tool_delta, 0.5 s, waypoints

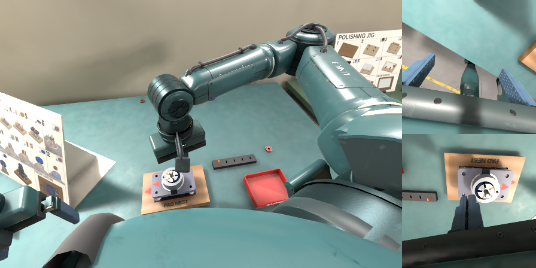R -48 372 229, 1 100 1, -90 1 -44, 2. L -318 373 71, 0 100 -1, 87 0 50, 110. Base. Head -30 48. Camera 526, 0 74 67, 100 0 0

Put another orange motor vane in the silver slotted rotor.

R504532502499500495498 L500500499500500500500 B500500500
